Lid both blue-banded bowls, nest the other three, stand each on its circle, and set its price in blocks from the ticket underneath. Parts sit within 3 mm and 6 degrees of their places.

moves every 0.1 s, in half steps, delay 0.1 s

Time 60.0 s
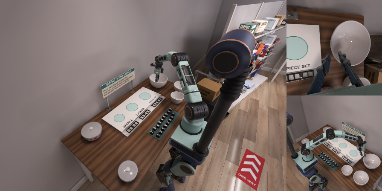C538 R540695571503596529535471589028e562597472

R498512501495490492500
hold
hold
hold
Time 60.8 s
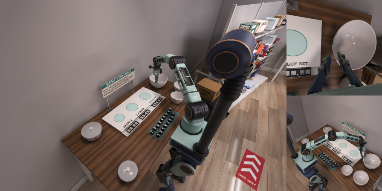C538 R539702572507596525527474593026e560605476

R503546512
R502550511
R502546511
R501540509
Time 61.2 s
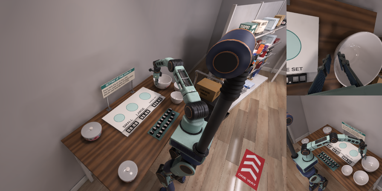C538 R540712575507596525527474593026e560613480

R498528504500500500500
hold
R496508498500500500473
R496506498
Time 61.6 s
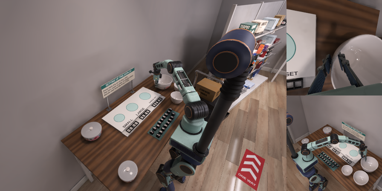C538 R541717577508596526527473592027e559616481

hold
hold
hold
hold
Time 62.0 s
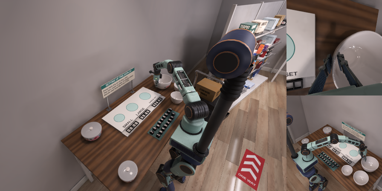C538 R541717576508596527528472592018e559616481

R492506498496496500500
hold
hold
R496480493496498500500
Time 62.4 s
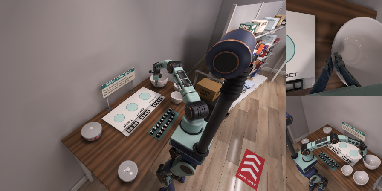C538 R541717577508596528528471591006e559615481

R491452486498498501500
R478434464504498502500
R464434440513498501500
R451456415511498502500
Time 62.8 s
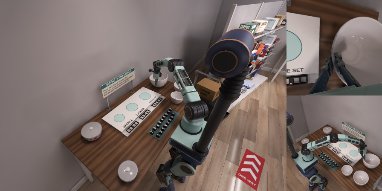C538 R538711573505597525528474593006e560609478

R451470408508496505500
R452480405505496504500
R452484405505496504500
R447488405506496506500
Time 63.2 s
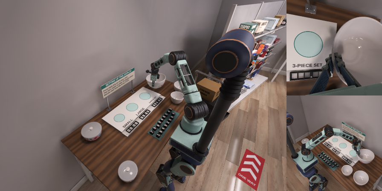C538 R528705553500596529527472592006e557590465

R450490406506496506500
R453490407508496505500
R450494406508496505500
R450494406505494504500
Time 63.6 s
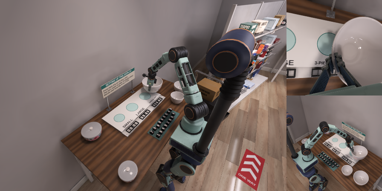C538 R517704532493595531526471592006e554580453

R453498411505496504500
R463506431507496503500
R476512451506498501500
R490508476
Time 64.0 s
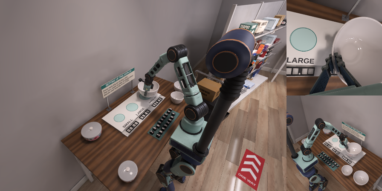C538 R506705513488594533524471593006e549575442

R498498494504500500500
hold
hold
R502512499508500497500
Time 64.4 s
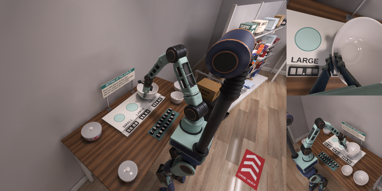C538 R505707510487594532524472593006e549575442

R502528499
R502526499501500497500
R501508502497500499500
hold
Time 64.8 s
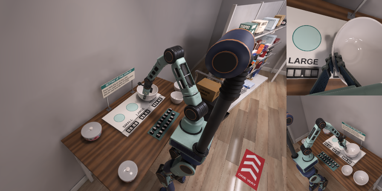C538 R505712510487594531524473593006e547577444

R502504499500500500518
hold
R502502499
hold
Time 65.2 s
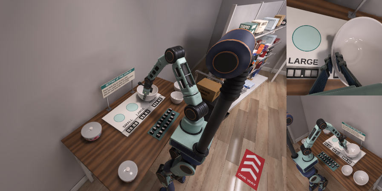C538 R505712510486594530524474594019e547578446

hold
hold
R504472491
R507440481
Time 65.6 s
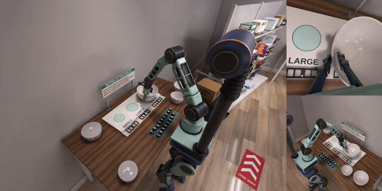C538 R505712510486594530524474593024e547578445

R512414474
R518408477499502498506
R540422500496510500500
R566440527494518502514
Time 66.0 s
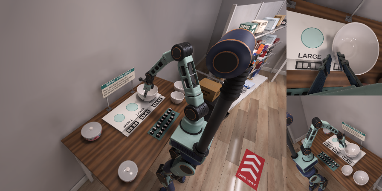C538 R508696505487594530524473593025e556569435

R584468547491524501500
R588492553490528499511
R589502555491528501500
R595502556491528501511
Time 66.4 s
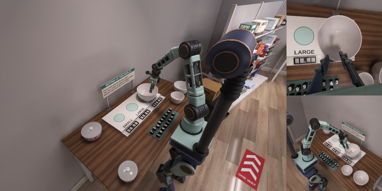C538 R524688514491596527540479589044e564566435

R593502557491528501500
R592506556491528501511
R592512556493528500500
R592516556493528500511
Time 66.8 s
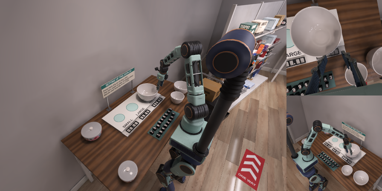C538 R545688526495598521559486580061e569569443

R592518556491528501500
R589518555491528501510
R592518556493528500500
R591518554493528500510
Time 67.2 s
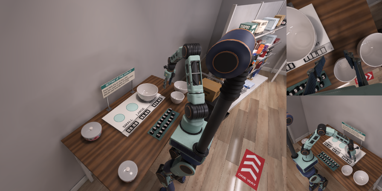C538 R565692538498599515574491566078e574576455

R589520555493528500500
R589520555494528502511
R591520554494528502500
R591518554493528500511
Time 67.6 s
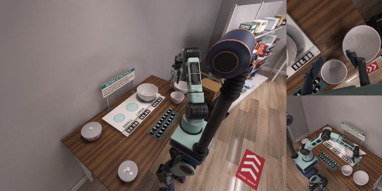C538 R585696551500600509587495549093e580587467

R589518555493526500500
R586520554493526500506
R569528542496520500500
R543530527498514501500
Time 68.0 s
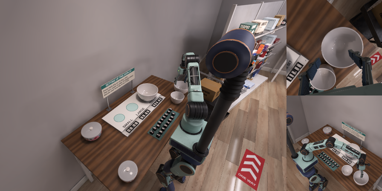C538 R605700563501600501595499530108e589605479

R521518515
hold
hold
hold
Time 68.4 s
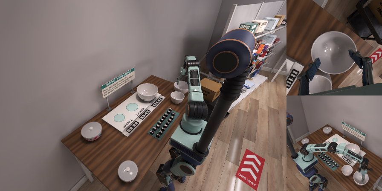C538 R611705566500600500597500524108e593614483

hold
hold
R498524501
R498552501
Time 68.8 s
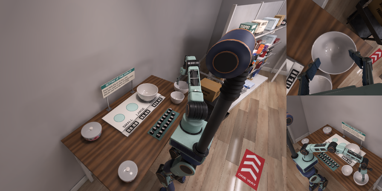C538 R611705567501600501597499524108e593614483

R498570501
R500574500
R500566500
R500556500
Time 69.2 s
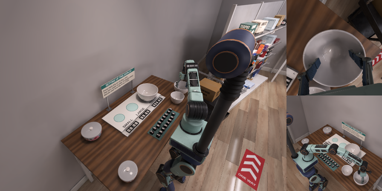C538 R611720566501600500597499524108e593621485

R500544500
R500536500
R500524500
R500512500499500498529
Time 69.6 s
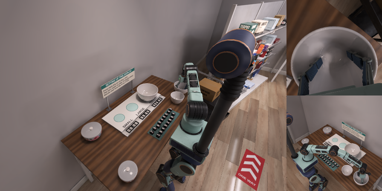C538 R611728567500600501597499524105e593626487

R500506500
hold
R498500501
hold
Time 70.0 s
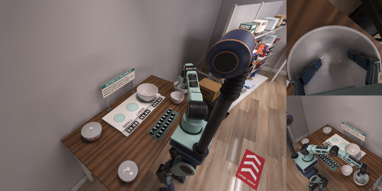C538 R611730567501600500597499524121e593627487

hold
hold
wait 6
R494472499
R485442495
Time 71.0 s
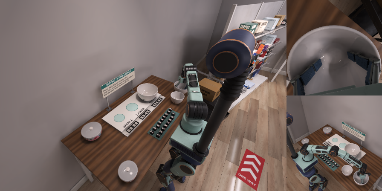C538 R611730567501600500597499524121e593627487

R462418488
R439418479
R426428476
R419434473
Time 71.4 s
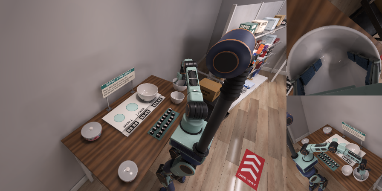C538 R603716564501600501597499524121e588614483

R415442471
R413450470
R409454468
R409454468
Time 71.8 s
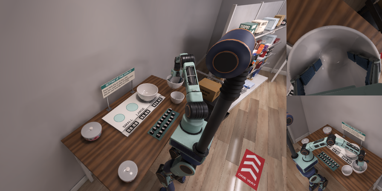C538 R584704558501600501597499524121e577600476

R409454468
R410454469
R407456469
R407456469
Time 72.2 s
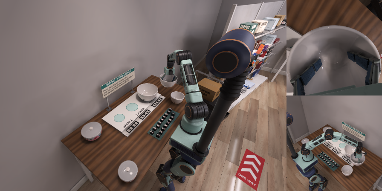C538 R564695551501600501597498524121e568592469

R409464468
R404472468
R402486465
R403498466
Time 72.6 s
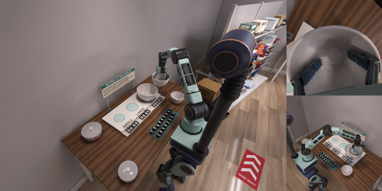C538 R543688543501600501597499524121e559587463

R403510466
R405518470
R416538472501500502500
R436560477
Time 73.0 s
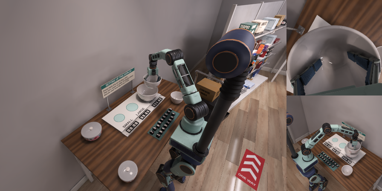C538 R521690536501600501597499524121e550588460

R465584486
R491592496
R502582499
R502560499
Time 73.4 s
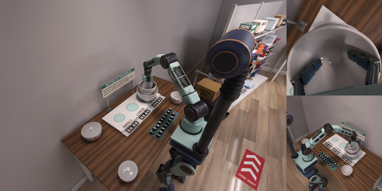C538 R512708533501600501597499524121e543596462

R502528499
R503506501
hold
hold
